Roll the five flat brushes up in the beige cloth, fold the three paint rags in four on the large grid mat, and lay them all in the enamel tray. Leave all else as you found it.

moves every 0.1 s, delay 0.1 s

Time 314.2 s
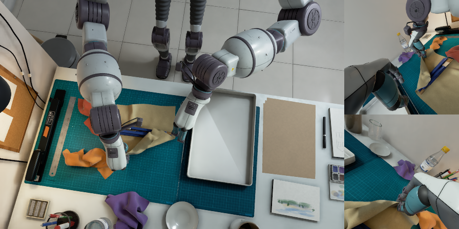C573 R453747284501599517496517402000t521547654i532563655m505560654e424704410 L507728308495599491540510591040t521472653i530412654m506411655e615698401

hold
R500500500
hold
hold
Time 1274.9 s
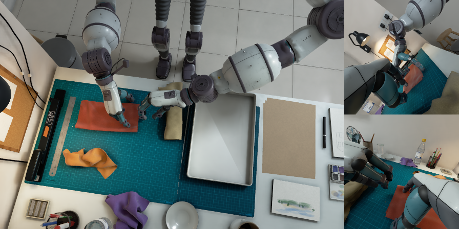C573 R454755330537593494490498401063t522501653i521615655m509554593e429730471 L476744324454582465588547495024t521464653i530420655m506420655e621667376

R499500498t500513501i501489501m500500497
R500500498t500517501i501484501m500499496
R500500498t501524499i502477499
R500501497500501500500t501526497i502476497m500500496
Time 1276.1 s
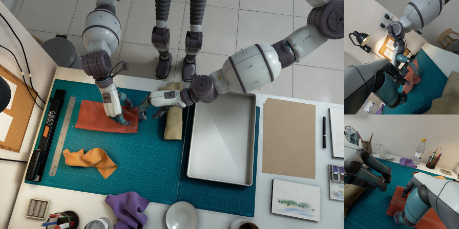C573 R454755327537593494489498401032t521521653i522594655m509554592e430730468 L476744324454582465588547495024t521464653i530420655m506420655e621667376

R500501498499501500500t500496500i500502500
R500500498t500498500i500499500
R500501498t500499500
R500501497
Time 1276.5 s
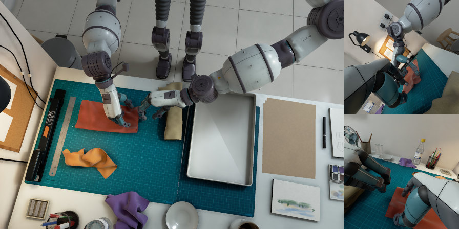C573 R454755327537593494489498401037t521518653i522597655m509555593e430730467 L476744324454582465588547495024t521464653i530420655m506420655e621667376

Rt500501500
Rt500502500
Rt500503500
Rt500504500i500497500
Rt500507499i501494499m500499497
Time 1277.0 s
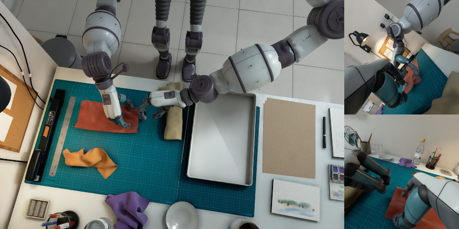C573 R454755326537593494488498401038t522517653i522596655m509555593e430730467 L476744324454582465588547495024t521464653i530420655m506420655e621667376

Rt500508499i501492499m500499496
Ri501495500
Rt499498501i499506501m500500503
Rt499495501
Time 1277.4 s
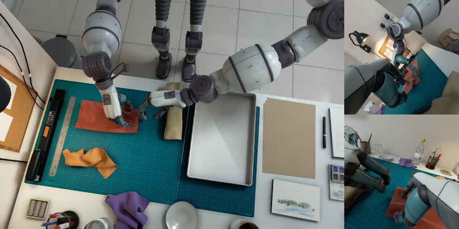C573 R454755326537593493488498401027t522523652i522589654m509554589e430730467 L476744324454582465588547495024t521464653i530420655m506420655e621667376

Rt499494501
hold
Rt499496500
Rt499497500i500499500
R500501500
R500501499t499498500
Rt499502500i500497500
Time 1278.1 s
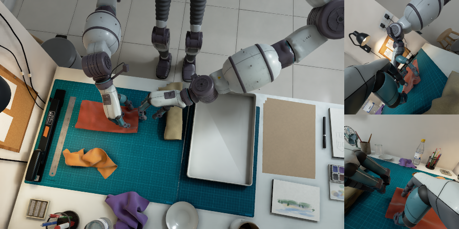C573 R454755326537593493488498401035t522520653i521596655m509554593e430730467 L476744324454582465588547495024t521464653i530420655m506420655e621667376

R500501498t500507499i501494499m500500498
Rt500513498i501488498m500499496
R500501498t501518497i502485497
R500500498m500500496
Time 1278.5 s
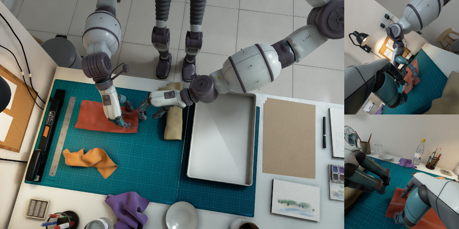C573 R454755325537593493488498401030t522522653i522591654m509554592e430729466 L476744324454582465588547495024t521464653i530420655m506420655e621667376

Rt499494502i499507502m500500503
R500500499500501500500m500500503
R500500499t499490502e494499500
R500501499t499495501m500501502e490498500
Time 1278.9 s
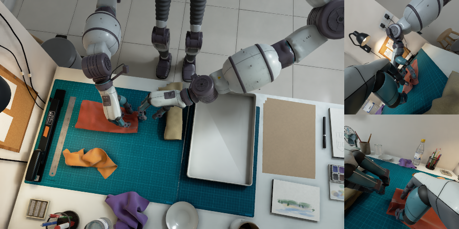C573 R454755324537593493488497401021t522529653i522588655m509553591e430729466 L476744324454582465588547495024t521464653i530420655m506420655e621667376

Rt500496500
hold
Rt499497500
Rt499497500
